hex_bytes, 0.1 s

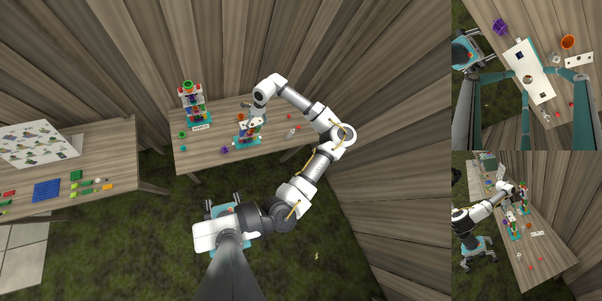R 165 818 485, 0 100 1, 69 -1 72, 62, tips 0 -35 198, 41 24 200, -27 12 198. Base. Camera 1082, 0 93 36, 100 0 0

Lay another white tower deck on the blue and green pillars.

8037FF820800800800BA8800800800800800800800800800800800800
